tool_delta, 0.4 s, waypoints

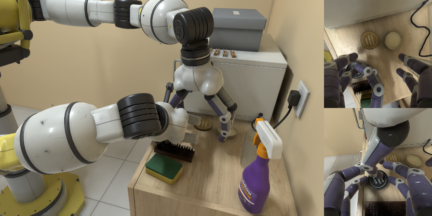R 56 457 656, 31 59 75, 92 0 -39, 37, tips 29 -34 231, 29 29 230, -29 46 234, -29 -48 234. L 142 441 630, 17 99 1, 83 -14 -54, 139, tips 29 83 235, 29 -82 235, -29 -82 234, -29 82 235. Camera 501, 0 51 86, 100 -1 0

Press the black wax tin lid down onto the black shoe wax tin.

R500500500500500500502t500500500i500501500m500483496r500518496 L497496536499500500501t500500500i500500500m500499501r500500500
